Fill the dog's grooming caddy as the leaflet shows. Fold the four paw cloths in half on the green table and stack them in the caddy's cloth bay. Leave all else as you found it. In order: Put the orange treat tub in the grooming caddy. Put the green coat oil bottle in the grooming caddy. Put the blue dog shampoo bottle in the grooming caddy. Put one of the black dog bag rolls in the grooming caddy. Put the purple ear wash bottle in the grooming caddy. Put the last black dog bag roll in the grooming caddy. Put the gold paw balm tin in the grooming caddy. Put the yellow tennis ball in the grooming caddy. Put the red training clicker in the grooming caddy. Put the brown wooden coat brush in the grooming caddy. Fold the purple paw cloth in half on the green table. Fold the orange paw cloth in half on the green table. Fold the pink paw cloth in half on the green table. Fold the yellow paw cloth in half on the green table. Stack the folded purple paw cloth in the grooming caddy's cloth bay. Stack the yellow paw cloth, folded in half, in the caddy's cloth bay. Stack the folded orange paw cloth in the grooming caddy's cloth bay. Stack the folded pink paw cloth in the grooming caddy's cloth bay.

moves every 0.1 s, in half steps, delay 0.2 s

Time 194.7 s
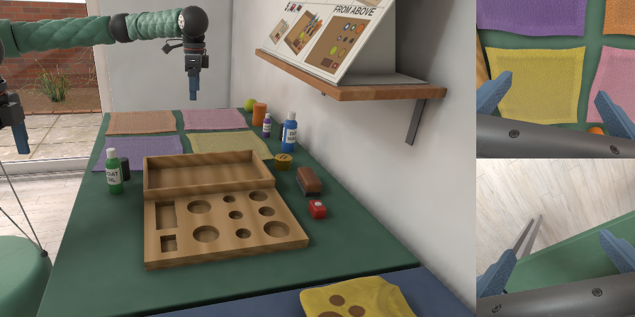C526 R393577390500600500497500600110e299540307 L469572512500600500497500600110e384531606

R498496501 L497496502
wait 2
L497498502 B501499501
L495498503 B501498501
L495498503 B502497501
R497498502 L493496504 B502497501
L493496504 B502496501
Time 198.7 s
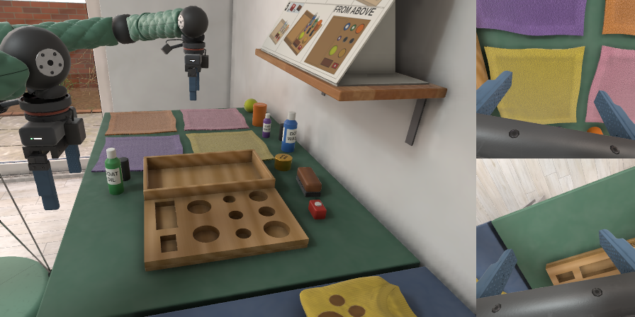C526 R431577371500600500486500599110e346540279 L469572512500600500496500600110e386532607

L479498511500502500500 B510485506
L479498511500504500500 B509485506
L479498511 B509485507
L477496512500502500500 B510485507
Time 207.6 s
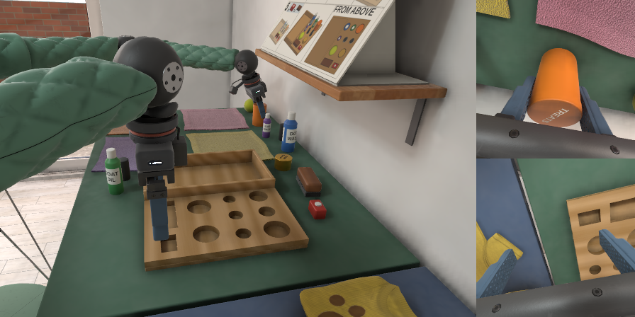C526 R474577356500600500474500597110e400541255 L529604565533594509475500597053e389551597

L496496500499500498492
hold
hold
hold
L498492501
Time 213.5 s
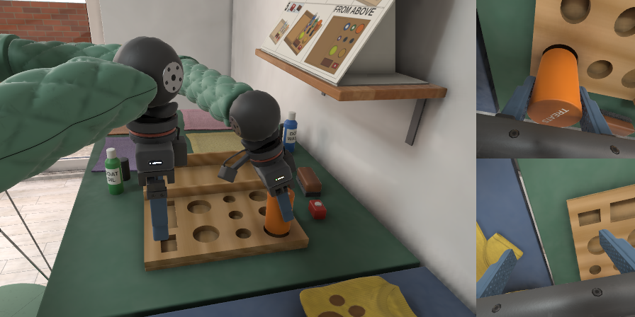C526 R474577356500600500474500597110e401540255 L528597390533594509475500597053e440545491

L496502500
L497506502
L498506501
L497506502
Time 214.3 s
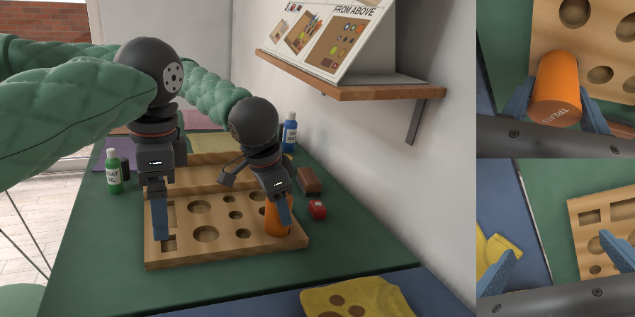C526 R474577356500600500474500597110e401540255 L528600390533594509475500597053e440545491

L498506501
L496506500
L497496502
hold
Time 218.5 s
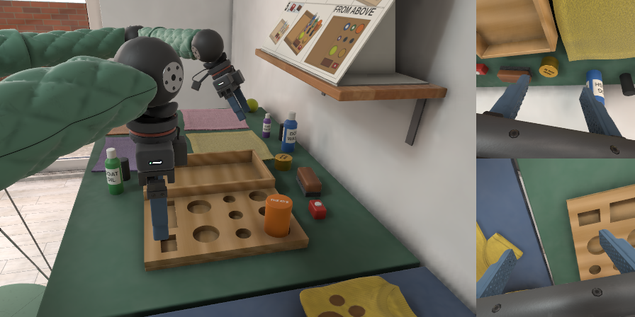C526 R474577356500600500474500597110e400540255 L510577482552585489520501598068e402540584

L522498590500514496500e465518531
Re511500507 L543498575500512496500e486512511
L562498558500510496500e514512491
L582502533e541514467
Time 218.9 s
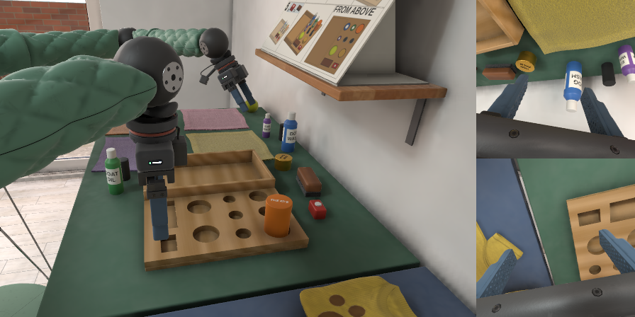C526 R473577356500600500474500597110e400539255 L516577503553583481532501595071e391543595

L590498514e557510452
L578500503e556508450
L561498499e548508456
L540496500501500497500e535506466
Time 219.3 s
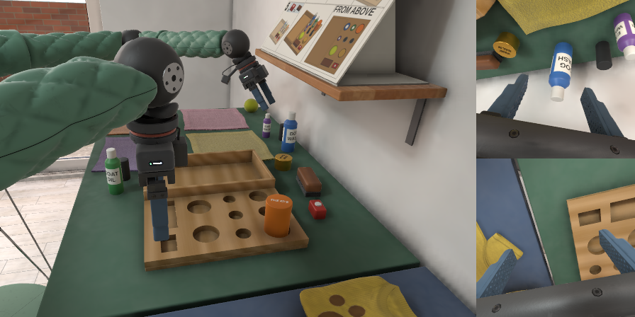C526 R474578356500600500474500597110e400540255 L534578507553582480535501594071e399545588

L523496499e524506475
L508496502
hold
hold
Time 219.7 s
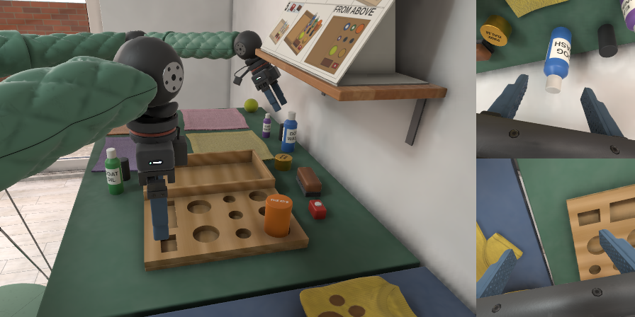C526 R473577356500600500474500597110e400540255 L540578507554582480535500594071e403545584

hold
R493496507
R486496516500500500495
R477496531501500497500
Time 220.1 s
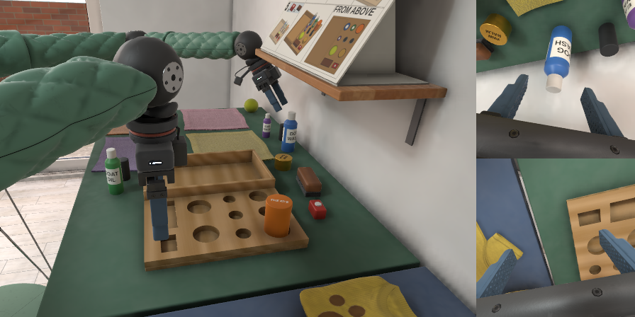C526 R473577357500600500474500597110e400540255 L540578507554582480535500594071e403545584

R470494545501500497492
R459494562501500497500e534490521
R447494574501500497494
R443492579501500494500
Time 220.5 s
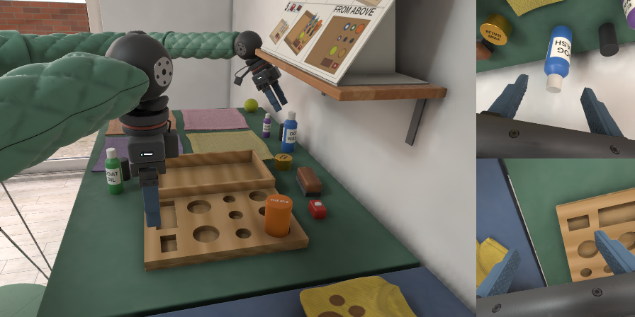C526 R467577366501600500474500597099e404539257 L540578507554582480535500594071e403545584

R444494580501500494494
R444494580502500496500
R444494580502500496494e558482546
R444494580502500496500
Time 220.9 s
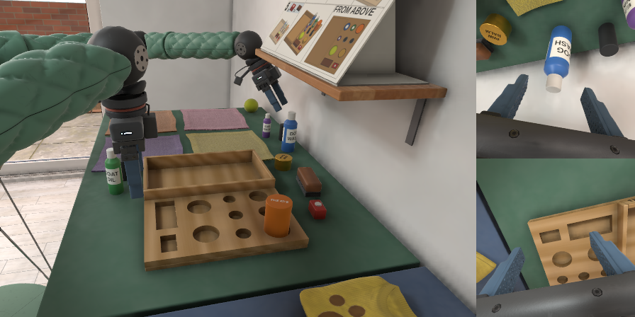C526 R456576382505600501475500597087e414537263 L540578507554582480535500594071e403545584

R443492581502500496494
R443492581502500496500
R443494579502500496494
R443494581502500496500
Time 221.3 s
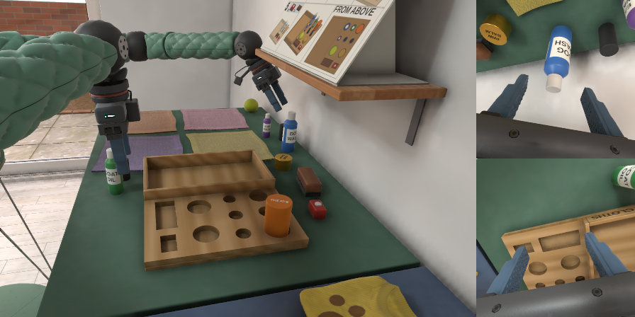C526 R447576397508600502475500597075e423534271 L540578507554582480535500594071e403545584

R444494580501500497494e571480583
R443494581501500497500e570474588
R444496580502500496496e565478591
R452510570502500496500e556492585
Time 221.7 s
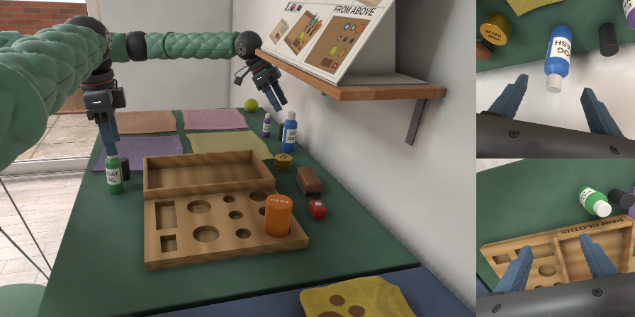C526 R436575414511599502475500597063e437530285 L540578507554582480535500594071e403545584

R461526558
R479540537501500497500
R493546519
R502546506
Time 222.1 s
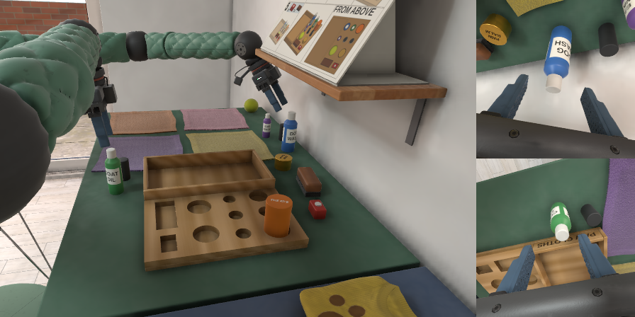C526 R427580428513599503475500597059e451527305 L540578507554582480535500594071e403545584

R504546502
R504544502e504530495
R504544502
R504538502
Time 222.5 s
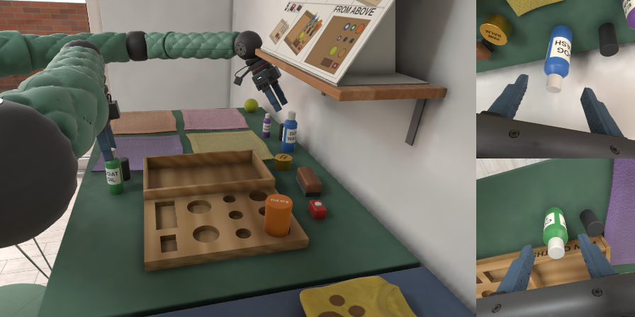C526 R428590429514599503475500597059e452533306 L540578507554582480535500594071e403545584

R501530502
R501518502
R500508500
R498502501
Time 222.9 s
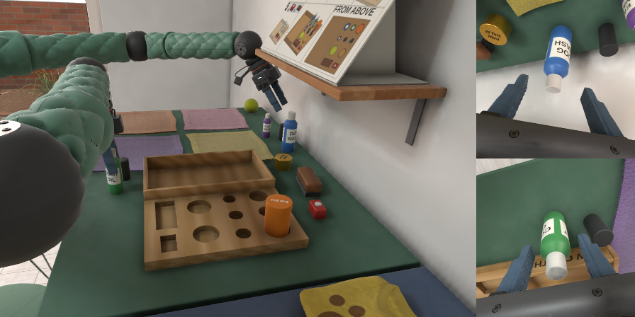C526 R429597429514599503475500597059e453537306 L540578507554582480535500594071e403545584

L498496501
hold
R498498501
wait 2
R496496500
hold
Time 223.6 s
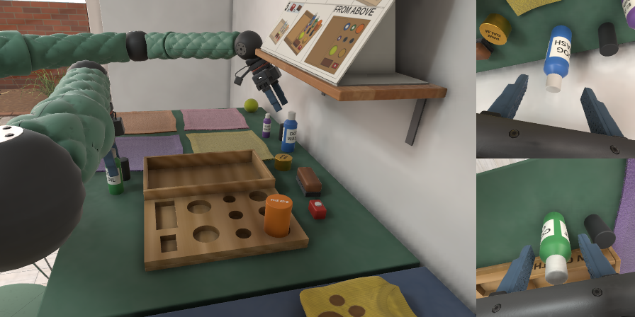C526 R429598429514599503475500597059e453537306 L540578507554582480535500594071e403545584

hold
R497496502
hold
hold
R498498501500500500492
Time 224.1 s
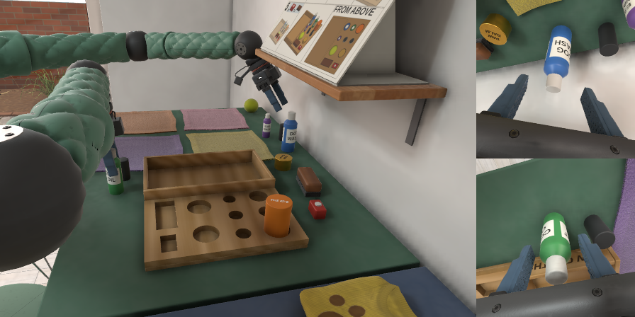C526 R429598429514599503475500597059e453537306 L540578507554582480535500594071e403545584

hold
hold
R497496499500500500492
hold
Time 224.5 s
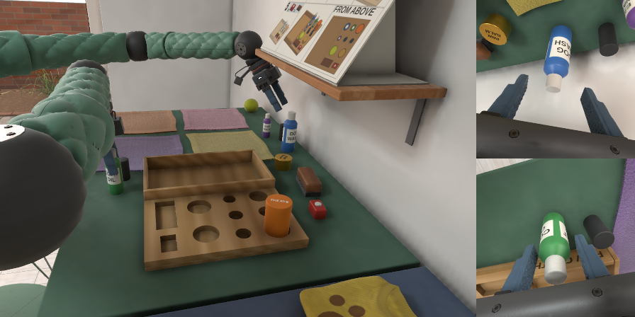C526 R429598429514599503475500597051e453537307 L540578507554582480535500594071e403545584

R498498501500500500492
R498498501
R498498501500500500492
hold
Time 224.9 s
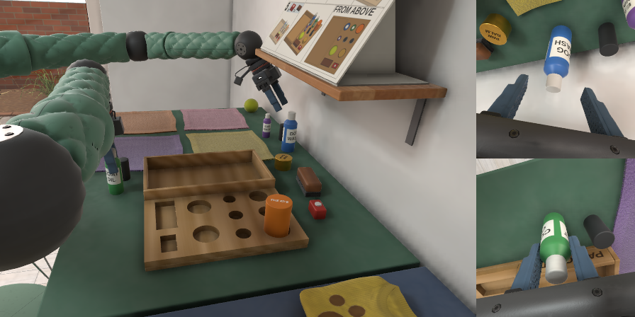C526 R429598429514599503475500597035e453537306 L540578507554582480535500594071e403545584

hold
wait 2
R498492501
R498486501
R497472499
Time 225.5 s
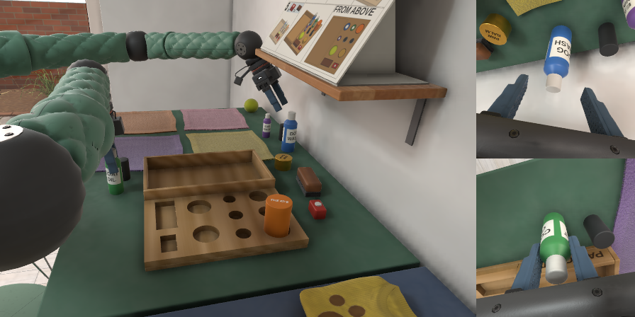C526 R429598429513599503475500597035e453537306 L540578507554582480535500594071e403545584

R499460498
R503444498e494472494
R507434493e489466490
R522442474e475478461
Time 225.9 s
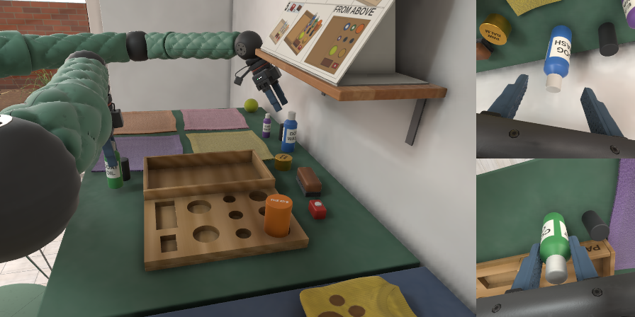C526 R430590429514599504475500597035e452533305 L540578507554582480535500594071e403545584

R538456452
R554474435
R561486428
R563494427
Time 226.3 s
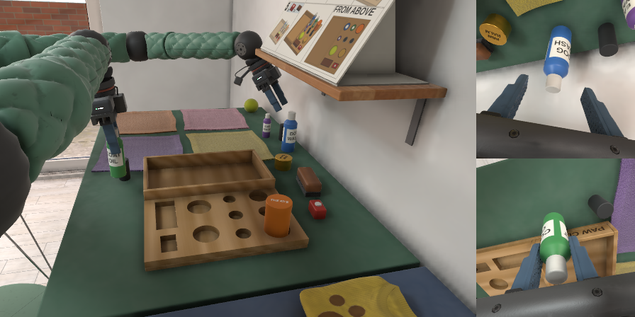C526 R435581422513599504475500597035e447529298 L540578507554582480535500594071e403545584

R565494430e447518434
R573494440e455512448
R580494451e469510465
R586494467e487510482
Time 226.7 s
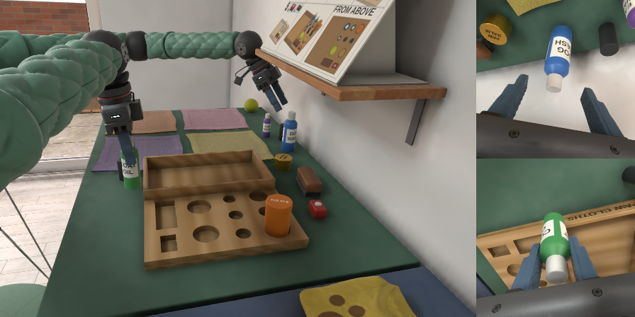C526 R451580405513599504475500597035e431533279 L540578507554582480535500594071e403545584

R592496477e500508500
R593498491
R594500502
R594496509
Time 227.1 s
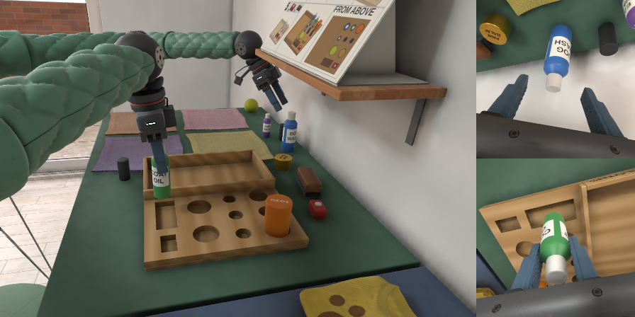C526 R468580400513599504475500597035e429534276 L540578507554582480535500594071e403545584

R594498514
R595498516e538500542
R595500516e540496548
R593498517
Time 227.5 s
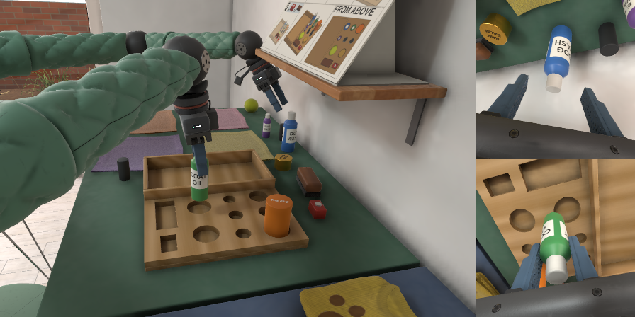C526 R488581401513599503475500597035e433535281 L540578507554582480535500594071e403545584

R591500516
R592500515
R584506513
R567516512
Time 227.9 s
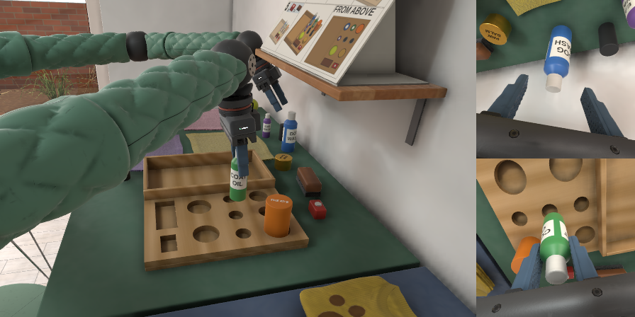C526 R511582403513599503475500597035e442535291 L540578507554582480535500594071e403545584

R547528511
R524532508e519512526
R508526505
R499516503
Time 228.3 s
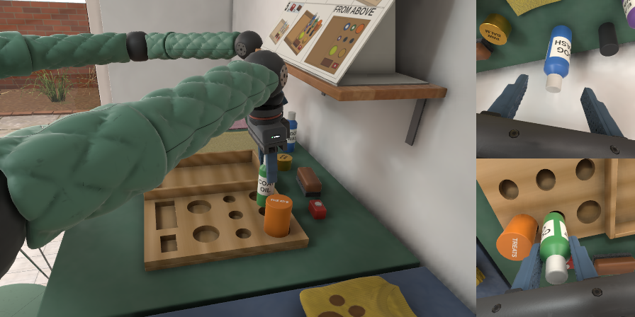C526 R522586404513599503475500597035e445537295 L540578507554582480535500594071e403545584

R497510502
hold
hold
R498496501
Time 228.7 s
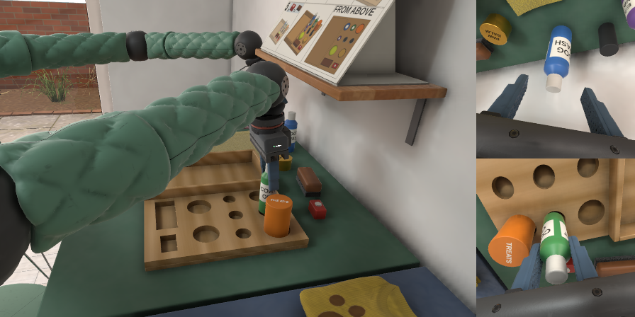C526 R523590405514599504475500597035e446538296 L540578507554582480535500594071e403545584

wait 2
R498496504
R498498504
R498502504
R498504501
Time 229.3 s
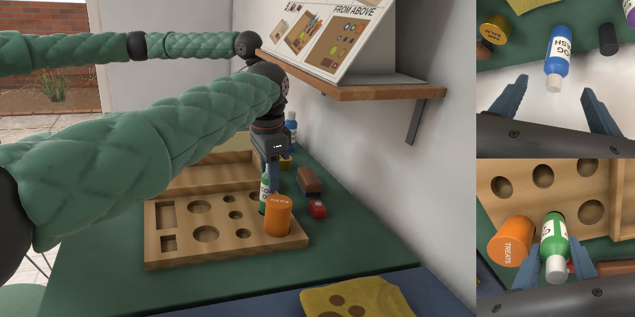C526 R523591405513599503475500597035e446538296 L540578507554582480535500594071e403545584

R498506501
R498506501
R497506502
R497504502
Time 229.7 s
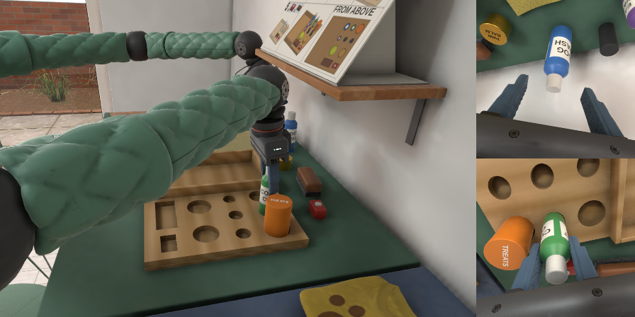C526 R523592405513599503475500597035e446539296 L540578507554582480535500594071e403545584

R497504502
R498506501
R498506501
R497506499
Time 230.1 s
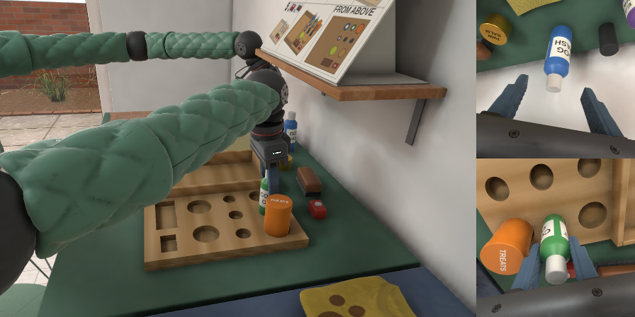C526 R523595405513599503475500597035e447540296 L540578507554582480535500594071e403545584

R496506500
R498496501
R498496501
hold
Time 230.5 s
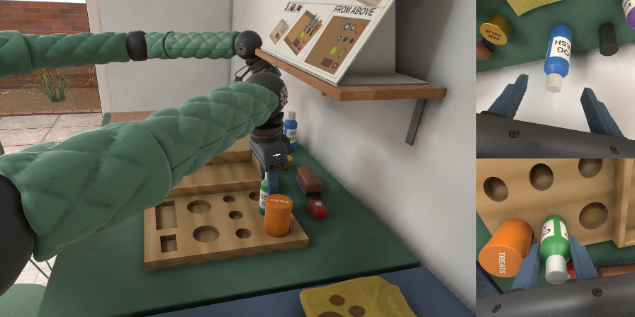C526 R523595405514599504475500597035e446540296 L540578507554582480535500594071e403545584

hold
hold
hold
R497496502500500500510
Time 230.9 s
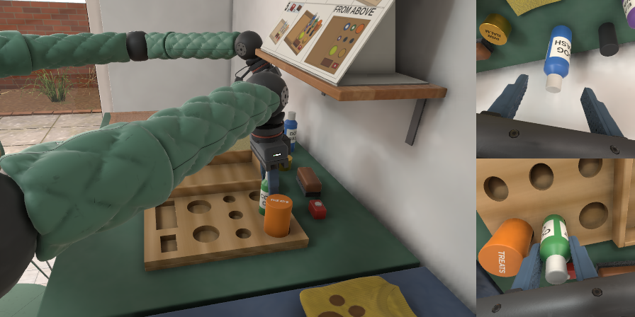C526 R523595405514599504475500597035e447540296 L540578507554582480535500594071e403545584

R497496502500500500509
hold
hold
hold
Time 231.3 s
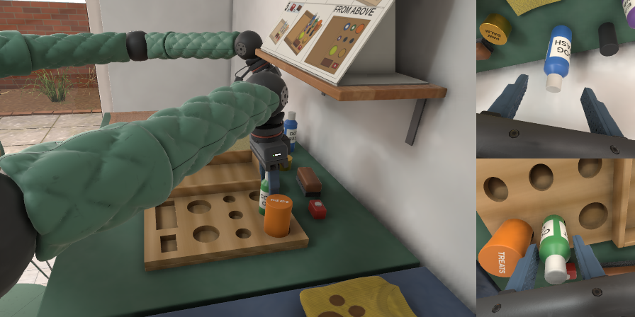C526 R523595405513599504475500597044e446540296 L540578507554582480535500594071e403545584

R496492500
R493484500
R490472499
R487460499
R483444496
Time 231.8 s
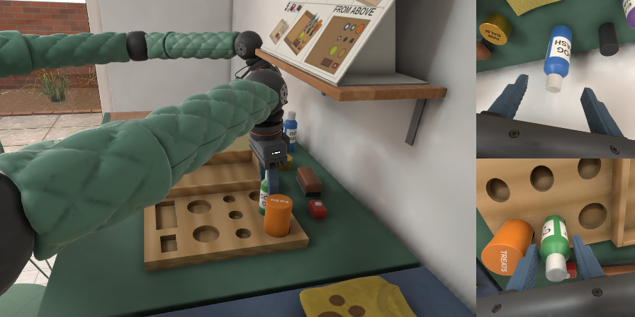C526 R522593405513599504475500597044e446539296 L540578507554582480535500594071e403545584

R476438496500500500503
R457442499499500498500
R436456500501500497506
R421472503502500496500e483494477
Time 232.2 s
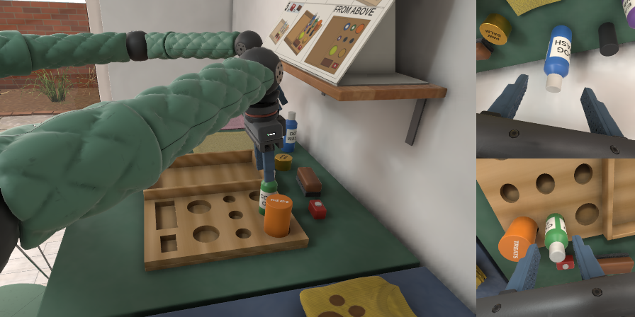C526 R517582404514599503475500597045e444536293 L540578507554582480535500594071e403545584

R411486505501500494500e482498476
R405496511500500496500e489498486
R404500516501500497504
R406502524501500497500
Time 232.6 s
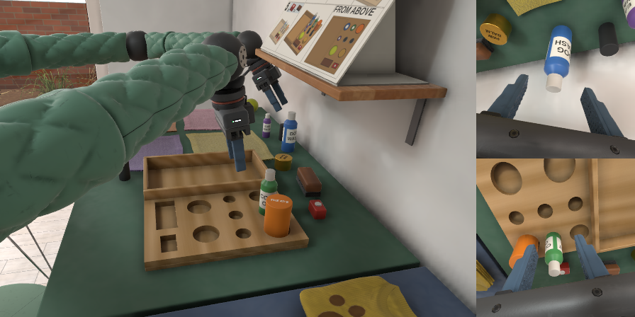C526 R502578405518598504475500597050e440534289 L540578507554582480535500594071e403545584

R411506531501500497500
R410508538
R412510541
R415510545500500500500e524498530
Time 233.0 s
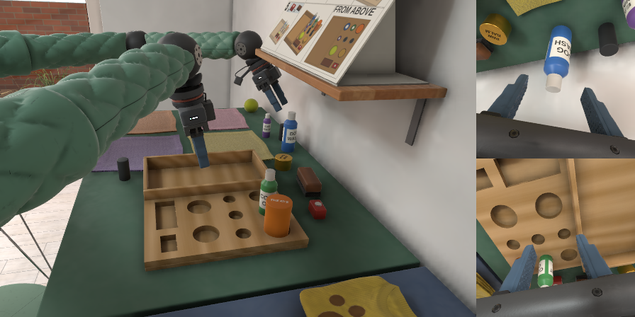C526 R481580412520598505475500597054e439534287 L540578507554582480535500594071e403545584

R414512547e528496537
R417512548
R416514551
R419514551
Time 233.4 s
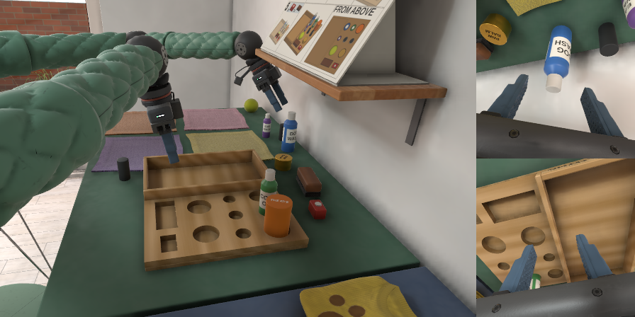C526 R464583421520598505475501597054e444533293 L540578507554582480535500594071e403545584

R421514550
R420514549e537498562
R416514551
R418512550
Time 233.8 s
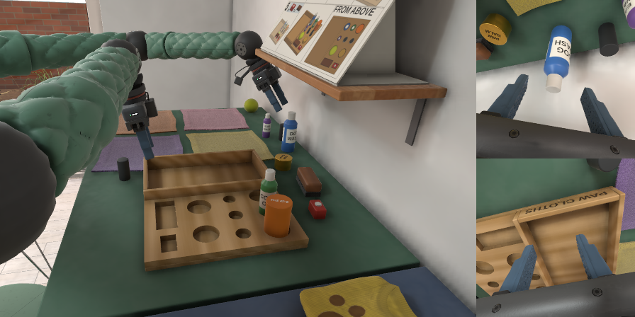C526 R447587432520598505475501597054e451533305 L540578507554582480535500594071e403545584

R421512550
R432510543
R445508533
R465506520
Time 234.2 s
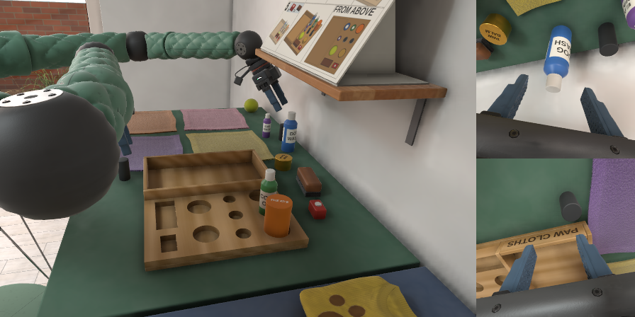C526 R433589441520598505475501597054e457532317 L540578507554582480535500594071e403545584

R479502511
R489500505
hold
hold
